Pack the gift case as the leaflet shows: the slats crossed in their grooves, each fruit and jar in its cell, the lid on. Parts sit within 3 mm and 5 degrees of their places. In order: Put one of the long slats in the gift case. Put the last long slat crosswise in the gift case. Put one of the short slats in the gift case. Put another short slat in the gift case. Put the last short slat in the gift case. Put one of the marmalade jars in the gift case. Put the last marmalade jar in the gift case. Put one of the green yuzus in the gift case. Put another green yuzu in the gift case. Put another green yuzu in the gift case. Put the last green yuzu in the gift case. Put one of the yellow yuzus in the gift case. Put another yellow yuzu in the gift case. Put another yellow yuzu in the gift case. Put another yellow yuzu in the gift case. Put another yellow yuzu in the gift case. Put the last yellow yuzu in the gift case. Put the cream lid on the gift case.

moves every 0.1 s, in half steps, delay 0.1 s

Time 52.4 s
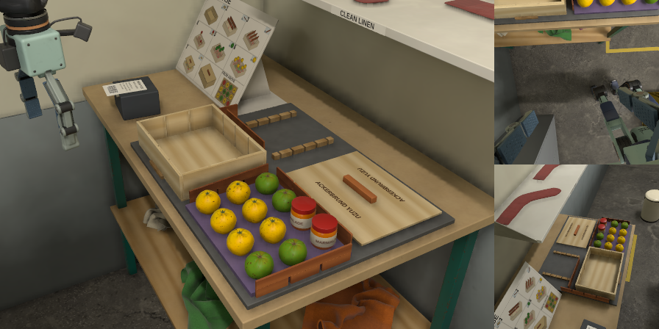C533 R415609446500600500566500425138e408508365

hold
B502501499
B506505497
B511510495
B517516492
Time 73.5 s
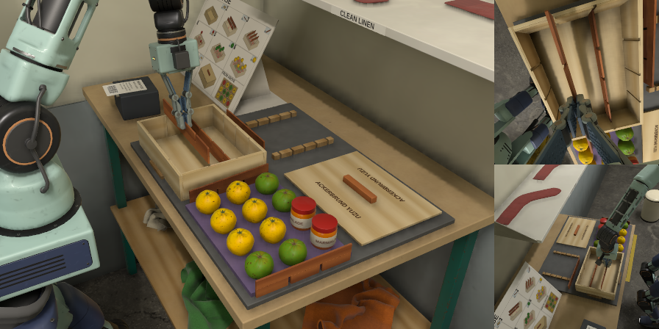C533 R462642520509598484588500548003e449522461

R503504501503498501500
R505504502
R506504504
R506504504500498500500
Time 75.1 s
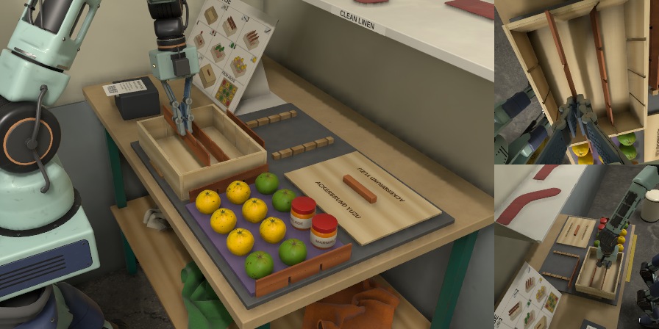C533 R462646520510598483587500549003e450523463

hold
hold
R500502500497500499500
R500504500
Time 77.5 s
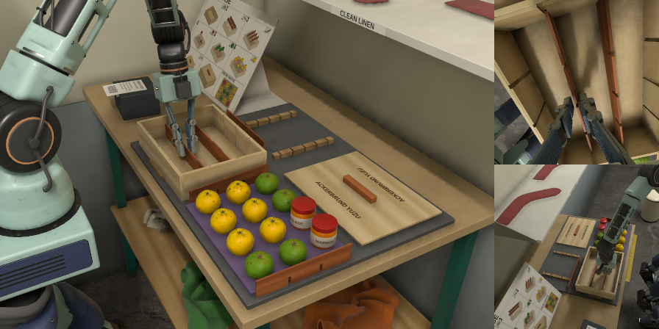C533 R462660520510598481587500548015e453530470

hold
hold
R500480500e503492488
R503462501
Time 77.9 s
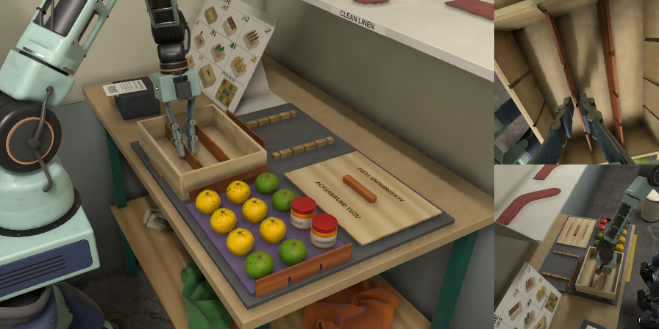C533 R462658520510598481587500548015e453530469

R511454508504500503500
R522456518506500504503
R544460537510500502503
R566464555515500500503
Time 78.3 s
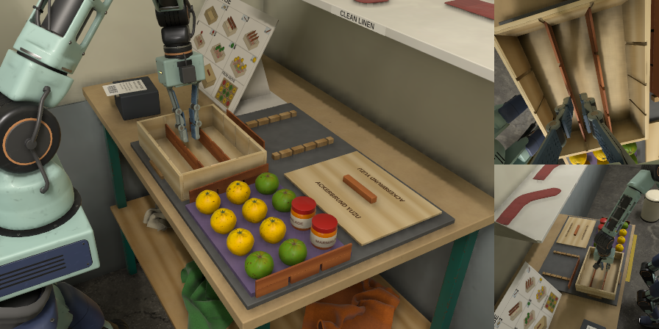C533 R467648524509599486587499549018e454527465

R580470567518500496500
R583478569521498493500
R584490571520498491500
R581504570517498494500
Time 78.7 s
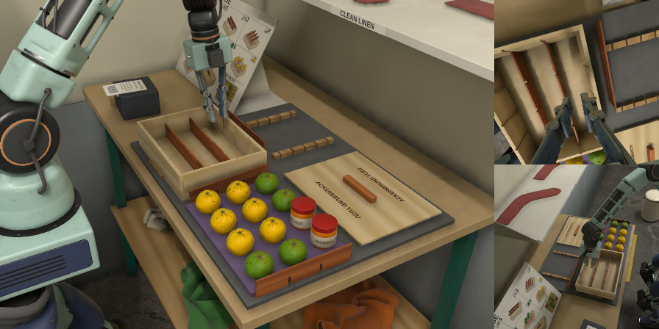C533 R485643539513599500587489549020e459531465

R570528565508500507500
R556546553499500521500
R534550535496500520500
R514542516496500511500
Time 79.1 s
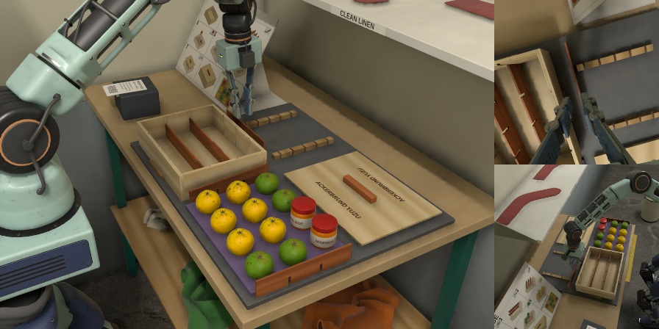C533 R497650550503600501587497549020e468544472

R503520505
R501506502
R501500502502500499500
hold
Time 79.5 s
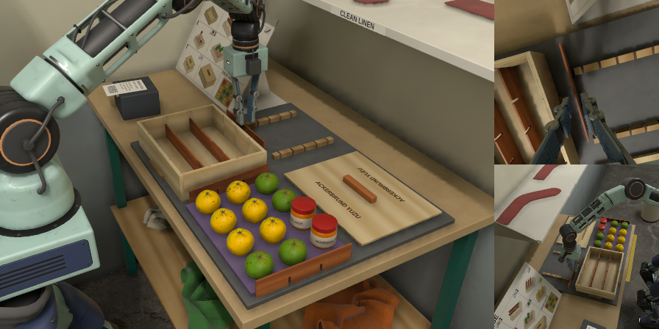C533 R498654552500600500587500549020e471552475

R500502500
R498512501
R495524504
R495530504
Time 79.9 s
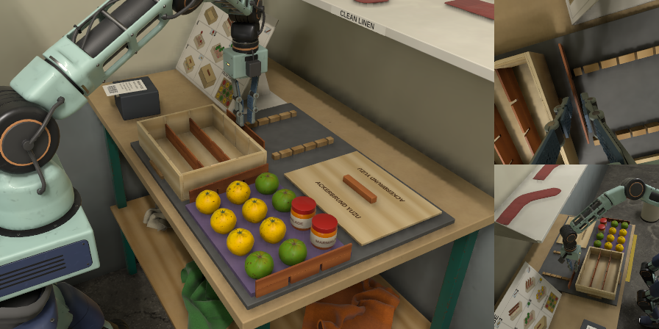C533 R497657552500600500587500549020e471553476

R499528503
R500516500
hold
hold
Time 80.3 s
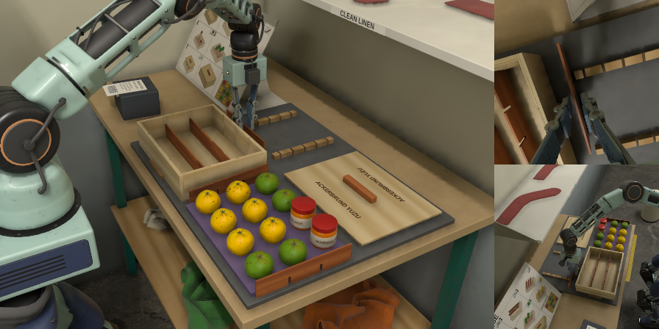C533 R497661552500600500587500549020e471555477

R502500499500498500480
hold
R500500500
hold
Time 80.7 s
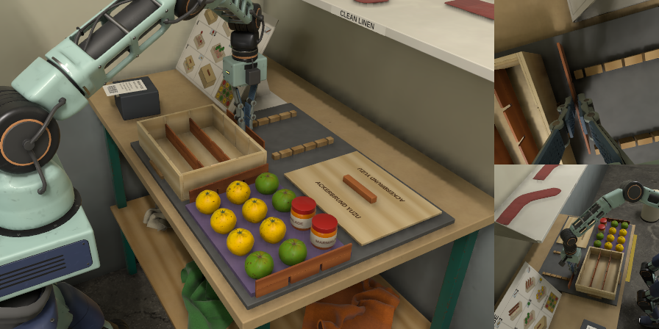C533 R497661552500600500587500550004e472555477

hold
hold
hold
hold
R500482500500498500500
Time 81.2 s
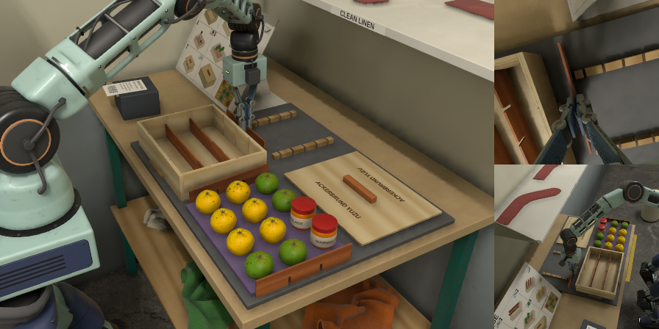C533 R497661552500600500587500550003e472555477

R498462501502492499500
R494436501505478497500
R488420499509462496500
R479416497512452492500
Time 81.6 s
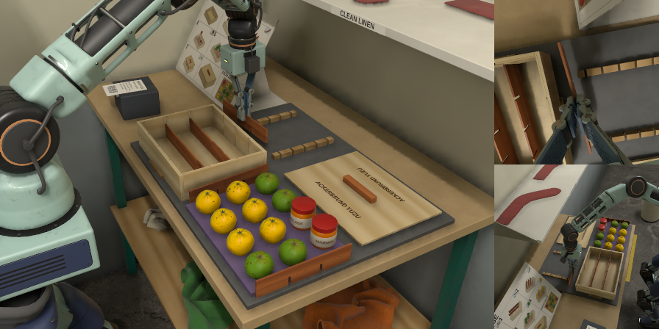C533 R496648552502600504577496563003e470546471

R468422493513448490500e490436445
R456434490509444491500
R449450484502444495500
R442466479494444501500
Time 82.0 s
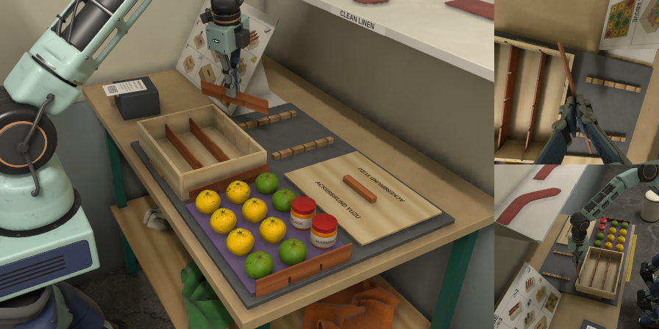C533 R487634550505599512545487589003e467534461

R437480474488444503500
R436496472488444503500
R436506472488444503500
R441516472487446501500
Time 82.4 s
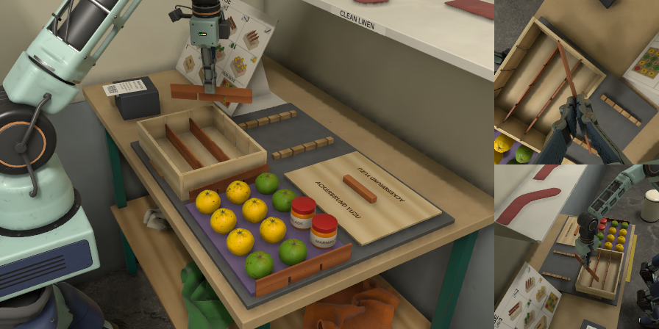C533 R474631545500600506509494599003e466531458

R444524475491444500500
R454532482495444498500
R465536486496450497500
R479534492497460499500
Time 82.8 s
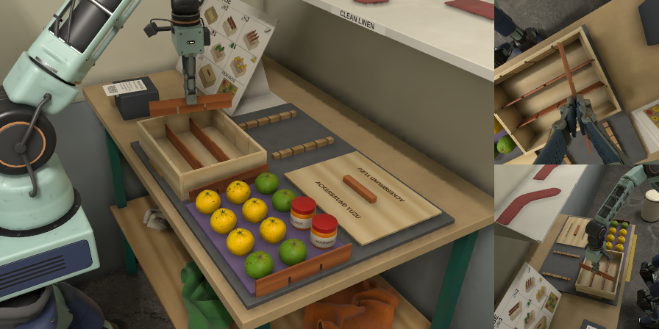C533 R463637539500600500467500594003e466532459

R492524497500474500500
R499512498501486502500
hold
hold
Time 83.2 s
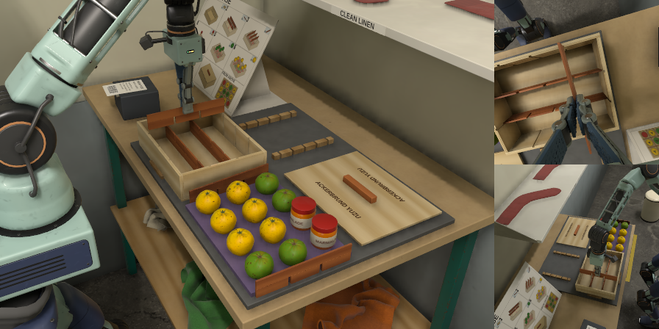C533 R462642539500600499451500587003e468534460

hold
R499504503499500503500
R499506503498500505500
R499508503498500505500
R501508502497500504500
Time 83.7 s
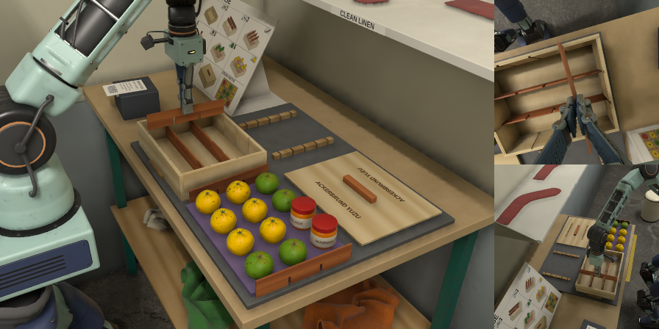C533 R461643539497600498451500587003e470536461

R502506499
R503504496499502503500
R504504494
R504506494500502500500
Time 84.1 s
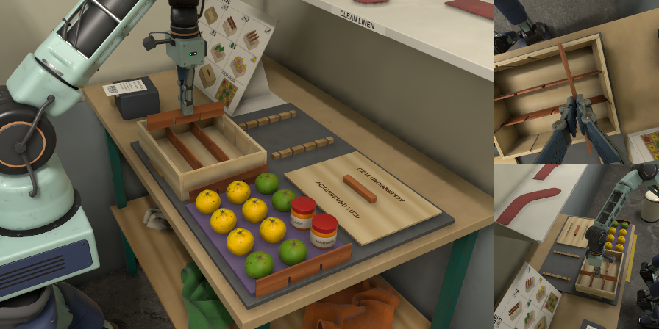C533 R462643539496600498451500587003e470537461

R504506498
R504504500501500497500
R504506503500498496500
R502506504500500496500
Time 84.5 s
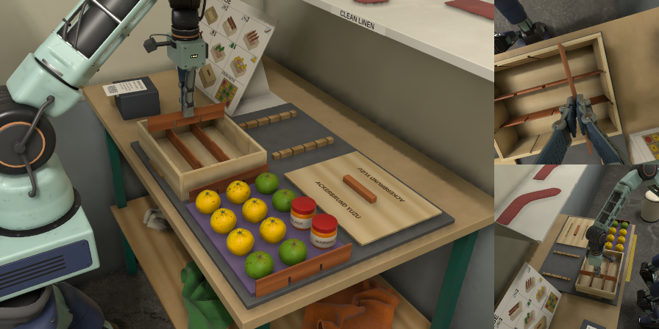C533 R462645539497600499451500587003e470537461

R500504504501502497500
R500506504503504496500
R501506506503506496500
R499506507
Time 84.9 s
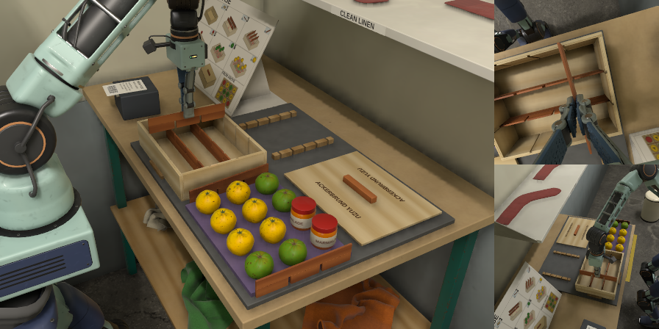C533 R462645539498600498452501588003e469536461

R499506503
R497508499504500498500
hold
hold
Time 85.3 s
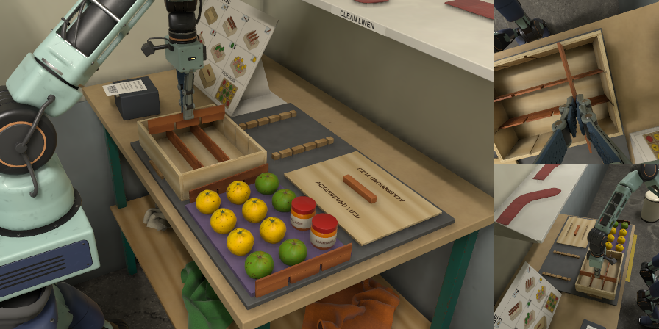C533 R461647539500600500452500588003e469536461

hold
R498502501501500497500
R498506501
R498514501
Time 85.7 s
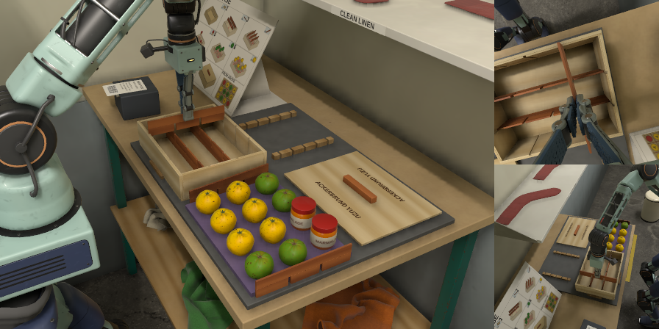C533 R461647539501600500452500588003e469536462

R500526500
R500534500
R498536501502500499500
R500534500
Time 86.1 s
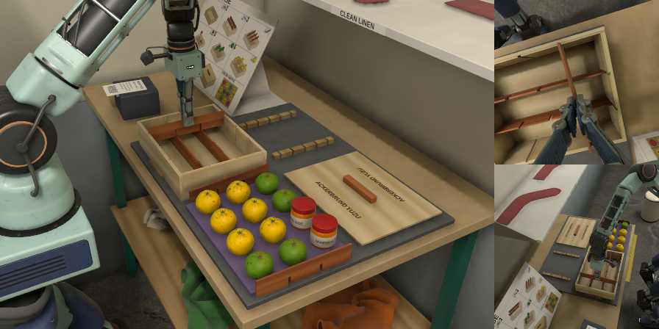C533 R461653539501600500452500588003e470538464

R500532500e509518509
R500528500e509518509
R500520500e505512506
R500508500
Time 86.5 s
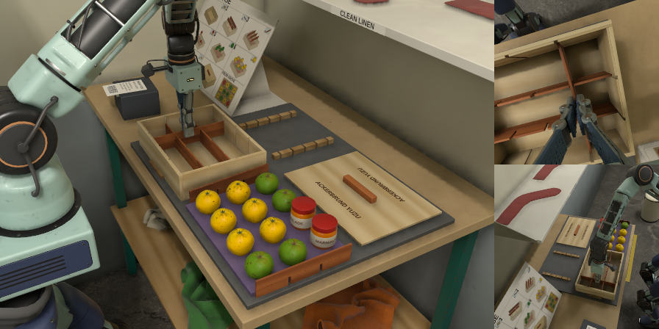C533 R461659539501600501452500588003e471541465

R500502500500500500510
R500502500500500500509
R500502500
hold
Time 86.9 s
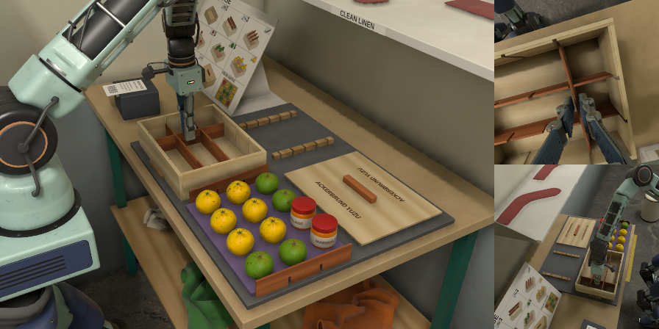C533 R461660539501600501452500588015e471542466

hold
hold
R500480500
R502462499500502500500
R504462494500516500500
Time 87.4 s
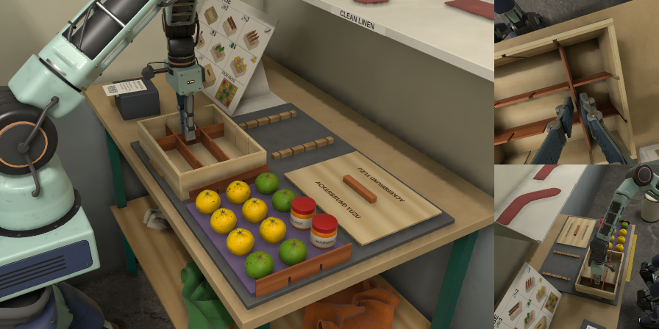C533 R461657539501600501452500588015e470540464

R507470486499532503500
R518472467495544504500
R531468448494552505500
R539464431494556505500
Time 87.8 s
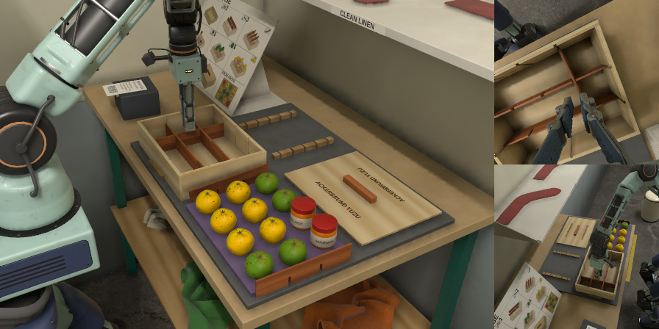C533 R464650534500600499477501597015e469533458

R544466420493558503500
R550470413491558504500
R553472409489558505500
R552474407487556506500
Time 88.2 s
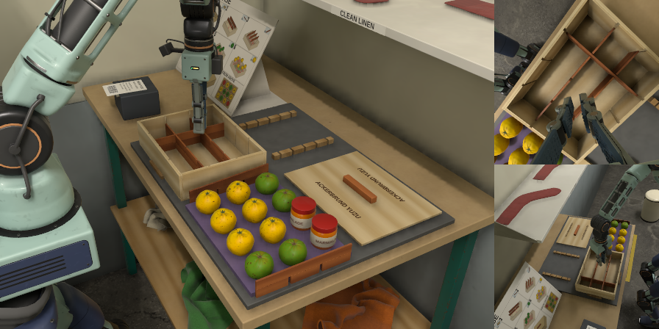C533 R474643516495600495521506598015e466525445

R552476407487556506500
R550482408489556505500
R548486414489556505500
R549488415489558505500
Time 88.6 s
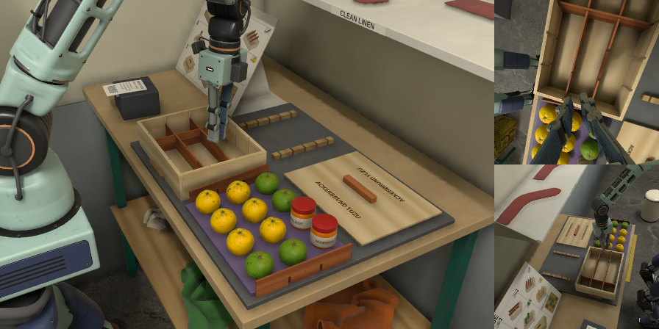C533 R484638498489599491555513582015e464521436

R546492419489556505500
R546496419489556505500
R544500420491556504500
R544504420491556504500
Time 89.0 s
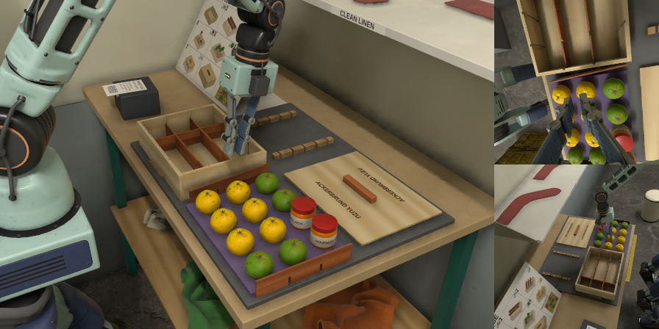C533 R496636478480598491587522545015e463519427

R546508419491556504500e515506466
R547512416493556503500
R551516410493558503500
R551518410493556503500
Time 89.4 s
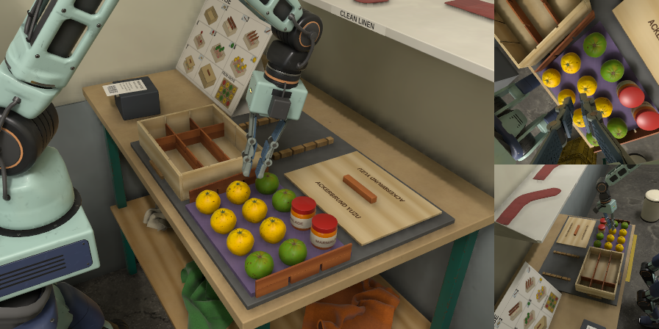C533 R505638462474597495596526508015e466520421

R552524407493558503500
R553526409493556503500
R551528410493556503500
R547530416493556503500
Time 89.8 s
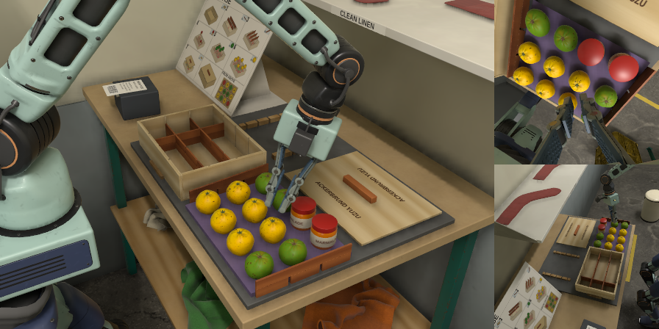C533 R516643442471596503589528465015e471524414

R541532423493556503500
R535534437491554504500
R528534452489552505500
R516526473491538504500
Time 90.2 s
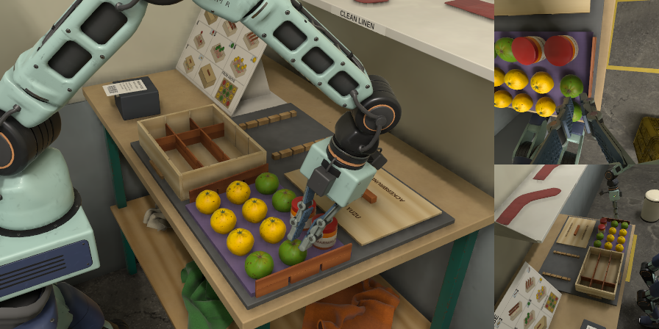C533 R525650425470595510565528429015e477530408

R507516488493526503500
R501508497496512502500
hold
R500500500
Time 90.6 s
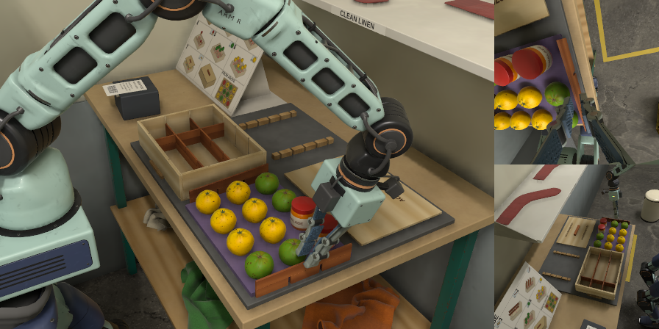C533 R528654421469594512547526416015e480534407

hold
R501502502
R500508504
R500516504
R499518503
